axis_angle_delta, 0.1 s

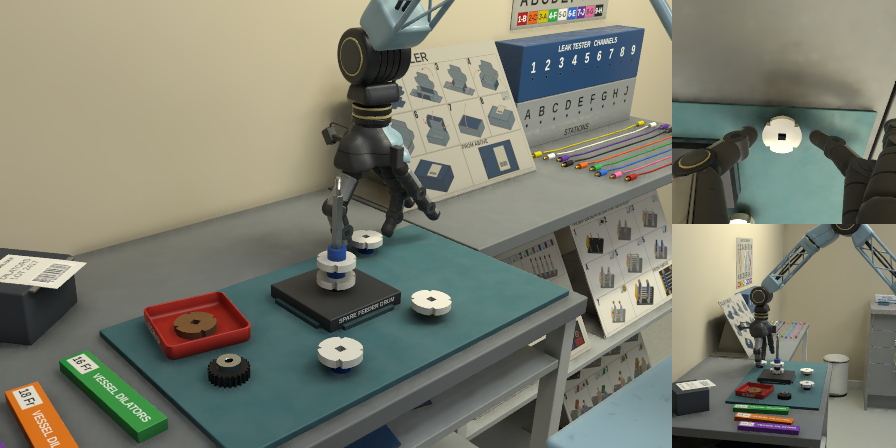R 734 -109 46, 0 0 -100, 1 -100 0, 70, tips 0 -48 176, 30 125 157, 0 45 178, -30 122 160. Camera -60 639 505, 70 -60 -38, -65 -76 2

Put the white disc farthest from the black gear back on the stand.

position: 0.0 0.1 -0.2; rotation: 0.32 -0.93 0.17 0.1; gripper: 5.0; thumb: 0.0 1.2 0.0; index: 0.0 0.0 0.0; middle: 0.0 -1.2 0.0; ring: 0.0 0.4 -0.4
